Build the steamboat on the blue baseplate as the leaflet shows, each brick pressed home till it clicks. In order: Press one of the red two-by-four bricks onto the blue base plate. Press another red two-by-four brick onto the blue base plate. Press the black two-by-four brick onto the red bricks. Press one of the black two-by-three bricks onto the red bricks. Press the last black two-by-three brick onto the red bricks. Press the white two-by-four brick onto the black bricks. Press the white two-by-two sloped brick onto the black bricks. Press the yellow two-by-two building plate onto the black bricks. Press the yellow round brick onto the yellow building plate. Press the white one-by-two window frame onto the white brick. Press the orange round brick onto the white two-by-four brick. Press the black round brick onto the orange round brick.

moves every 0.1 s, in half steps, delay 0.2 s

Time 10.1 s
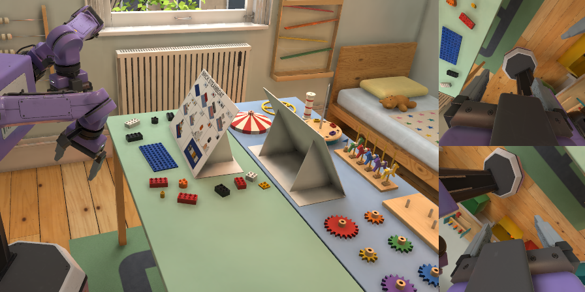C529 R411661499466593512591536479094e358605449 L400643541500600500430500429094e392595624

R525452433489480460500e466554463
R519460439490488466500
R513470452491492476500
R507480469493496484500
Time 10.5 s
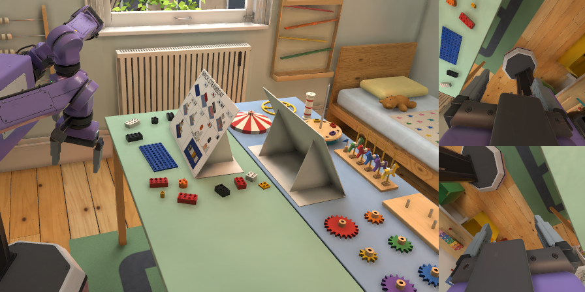C529 R415653489489599504599512497094e353615442 L400643541500600500430500429094e392596624

hold
L500500500
R501498498
hold
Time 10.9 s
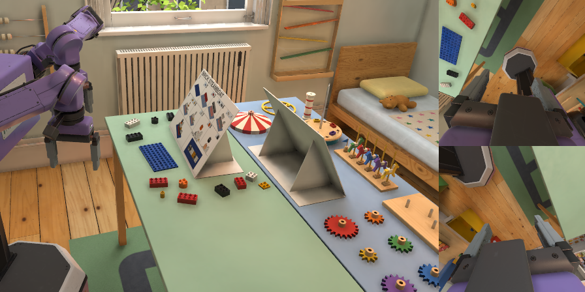C529 R417650483499600500600501500094e350618439 L400643541500600500430500429094e392596624

hold
hold
B502500502
B509500511
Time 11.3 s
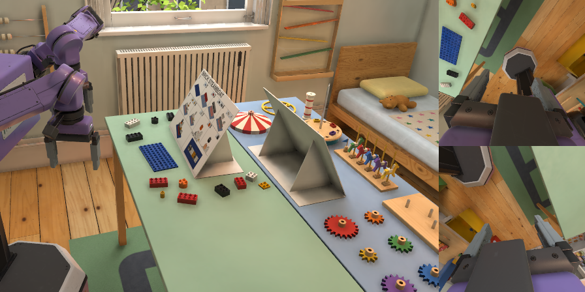C529 R417649483500600500600500500094e350618439 L400643541500600500430500429094e392596624

B522501526
R506502501500498500500 B537501544
R511504505 L511504505 B550503557
R513504506 B560503568
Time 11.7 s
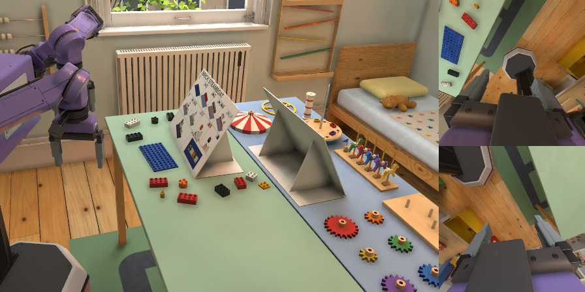C529 R422649486501600500600499503094e357618440 L403643543501600500432501427094e394596626

R506502506 B565504575
L500500504 B566504575
L498498503 B564504574
B558504566
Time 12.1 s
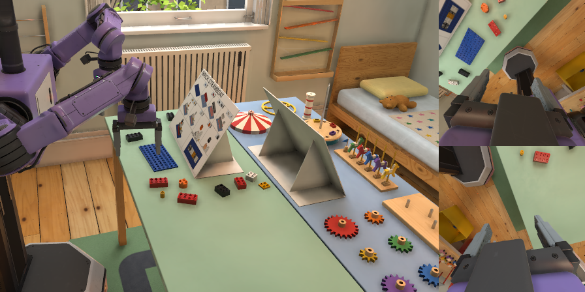C529 R458650507500600500598500521094e401618450 L429644560500600500446500416094e404596640

B548503556
B536502541
B521501522
R493496493
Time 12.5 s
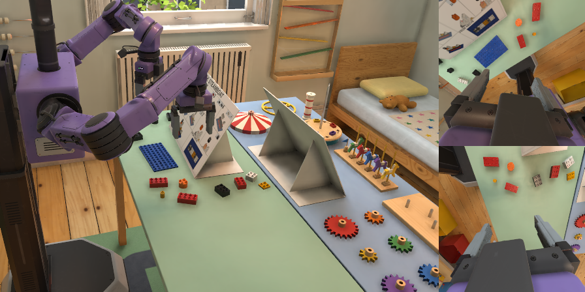C529 R491650537500600500592500540094e445618470 L452644584500600500463500407094e412596657

R492496490 L494498491
hold
hold
hold
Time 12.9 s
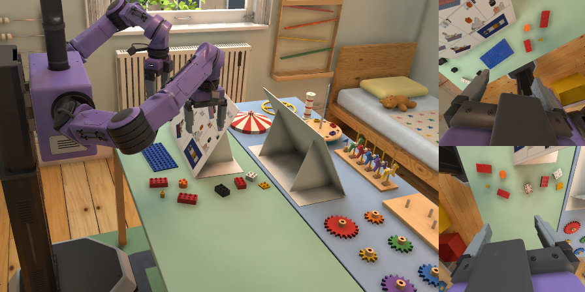C529 R497649543500600500590500543094e454618475 L456643589500600500466500406094e414596661

L502500504
hold
hold
R500502500 L498502499
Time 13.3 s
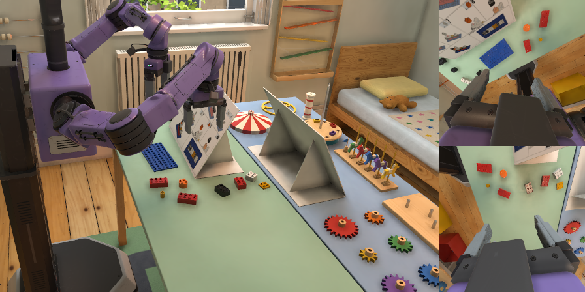C529 R497650543500600500590500543094e454618475 L456644588500600500466500406094e414596660

R502510501e500510500 L500512500e500510500
R500524500e500524500 L500524500e500524500
R500540500e500540500 L500540500e500542500
R498556499e500554500 L500556500e500554500
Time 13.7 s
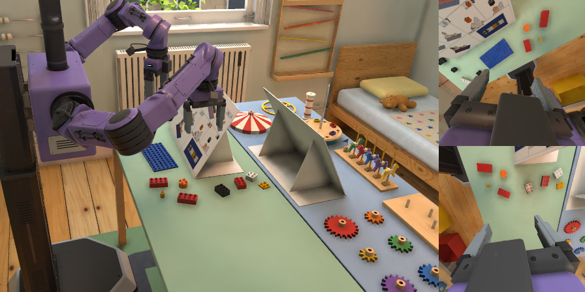C529 R496650543500600500590500543094e454618475 L456644588500600500466500406094e414596660

R500570500e501564498 L500570500e502562501
R500572500e501566498 L500572500e503564502
R499566502e501562498 L500566500e502562501
R499560502e500560500 L500560500e500560500
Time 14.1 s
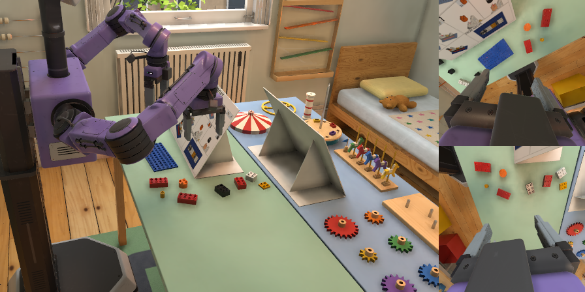C529 R496657543500600500590500543094e454625475 L456651588500600500466500406094e414603660

R499560502e500560500 L500560500e500560500
R500558500e500560500 L500558500e500560500
R500560500e500560500 L500560500e500560500
R500558500e500560500 L500558500e500560500
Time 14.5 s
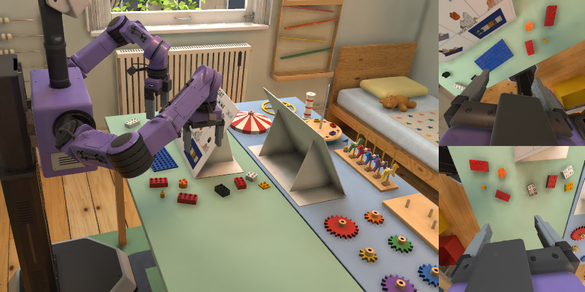C529 R496667543500600500590500543094e454635474 L456661588500600500466500406094e414612661

R500560500e500560500 L500560500e500560500
R500558500e500558500 L499558502e500558500
R500558500e500558500 L499558502e500558500
R500556500e500558500 L500556500e500558500
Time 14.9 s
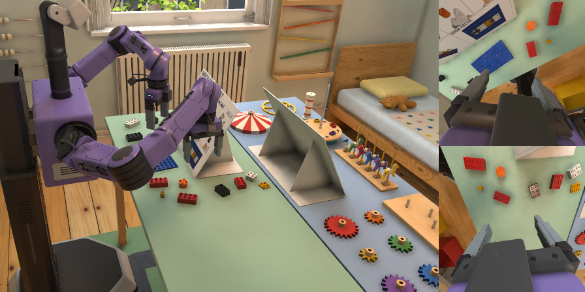C529 R496676543500600500590500543094e454644474 L456670588500600500466500406094e414621661

R500556500e500558500 L500556500e500558500
R500552500e499556502 L500552500e498556499
R500542500e499550502 L500542500e497550498
L500526500e497534498
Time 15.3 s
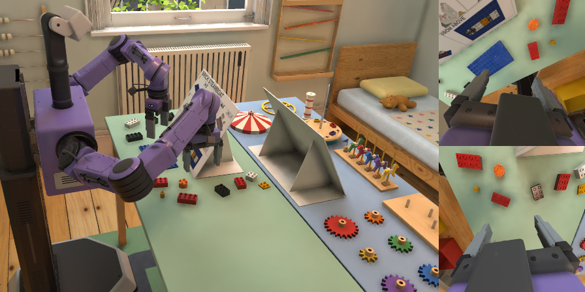C529 R496685543500600500590500543094e454652474 L456679588500600500466500406094e414630661

hold
hold
hold
R500502500
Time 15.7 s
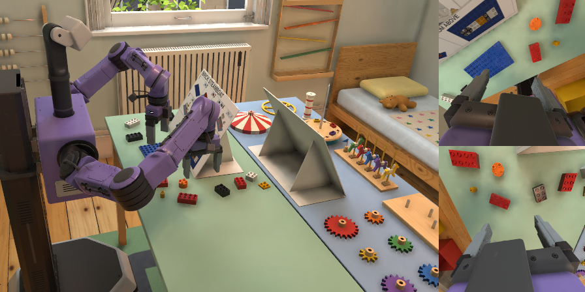C529 R496690543500600500590500543094e454659475 L456684588500600500466500406094e414636660

hold
hold
L501496487500494500496
L503490469500488500476
L507492439500476500500
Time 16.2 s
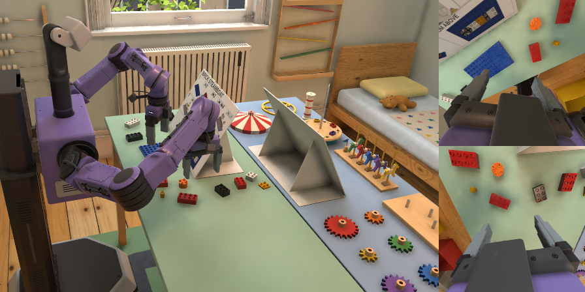C529 R496690543500600500590500543094e454659475 L456684588500600500466500406094e414636660

L511500413500466500480e510488415
L512530404500460500500e515498411
L512560411500456500500e520512421
L510590431498454499500e520518440
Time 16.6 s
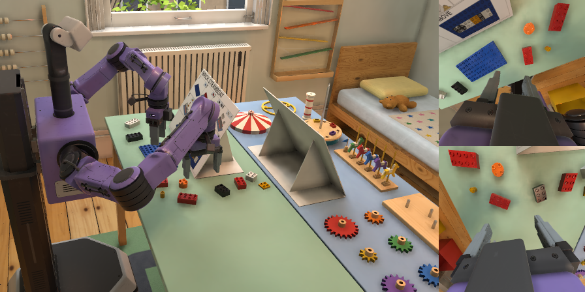C529 R496690543500600500590500543094e454659475 L457683579500600500478500402050e414634653

R499500502 L507608450498454499500e521524459
L504612467498456499500e518524474
L503608480498460499500e518524483
L501590491498470499500e515520491
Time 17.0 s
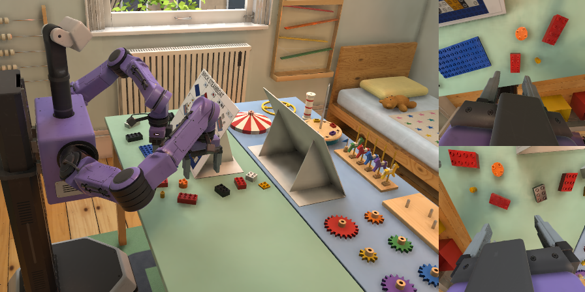C529 R496690543500600500590500543094e454659475 L459696569499600501501501400050e417636642

L500570496498480499500e512516496
L500542500e507510500
Le504506500
hold
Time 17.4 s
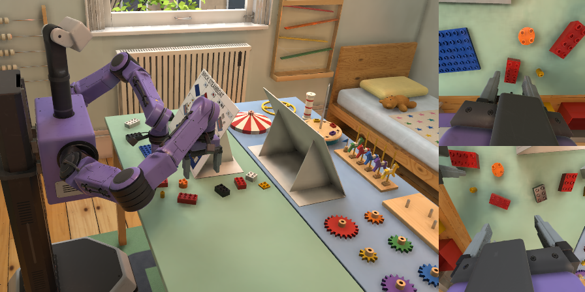C529 R496690543500600500590500543094e454659475 L459709567500600500517500401050e420639639

hold
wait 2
L498516499
L497530501
L497542501
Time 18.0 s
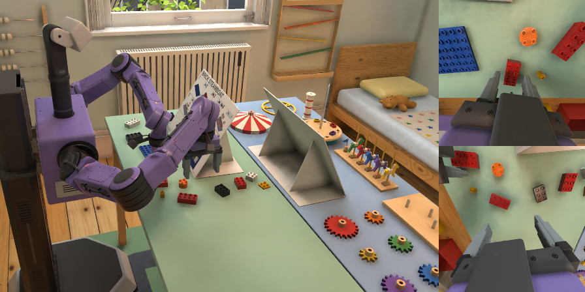C529 R496690543500600500590500543094e454659475 L459711567500600500518500402050e420640640

L499542502
L500530500501500498500
hold
hold
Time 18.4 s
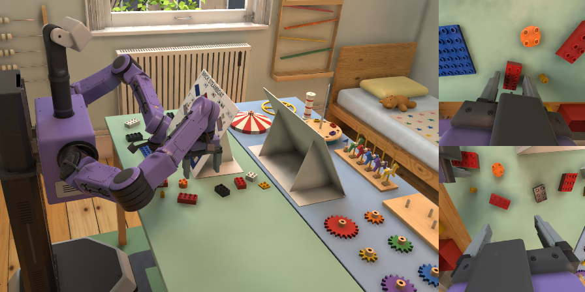C529 R496690543500600500590500543094e454659475 L459716567500600500518500402050e421641639

hold
hold
L500500500500500500460
L500500500500500500460
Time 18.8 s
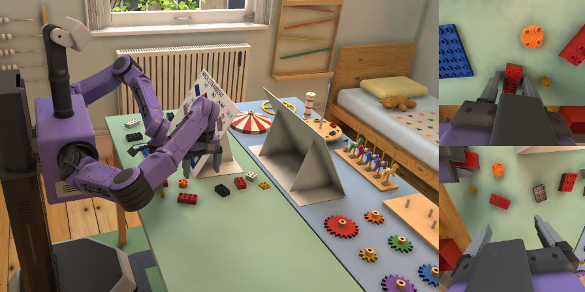C529 R496690543500600500590500543094e454659475 L459718567500600500518500402050e421642639

L500500500500500500467
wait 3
L499484502500506500500e503502507
L500468504500512500500
L500454512500526500500
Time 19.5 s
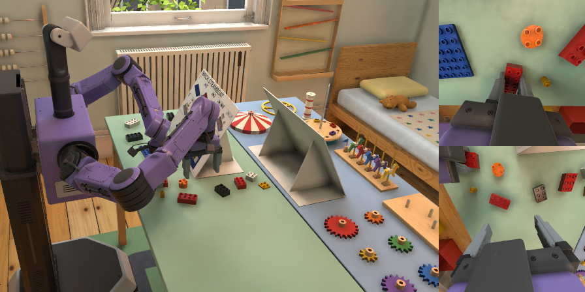C529 R496690543500600500590500543094e454659475 L459718567500600500518500402030e421642639

L498450522500538500500
L497454536500546500500
L497464547500550500500e498504553
L497476555502550501500e501512559
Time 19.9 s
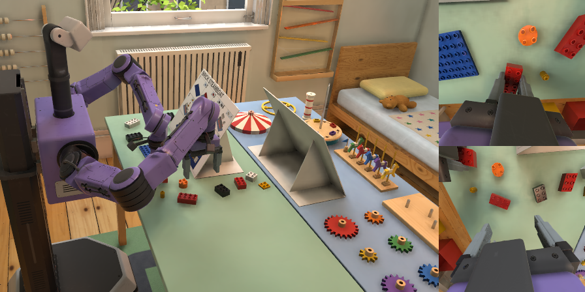C529 R496690543500600500590500543094e454659475 L459713568501600500508500400030e421641641

L497486559502552501500
L496492561502552501500
L496496561502552501500
L495498562500552500500
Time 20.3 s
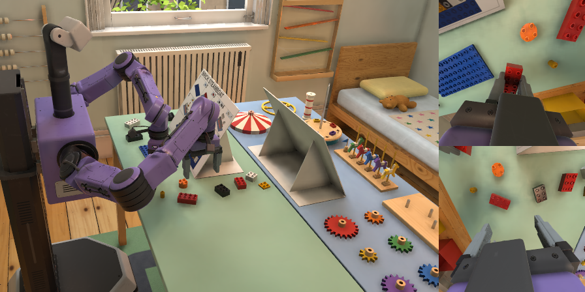C529 R496690543500600500590500543094e454659475 L458708575501600500482500402030e421642650

L496500563499552502500e496528563
L496500563500552500500e495532565
L496500563502552501500
L496500561502552501500
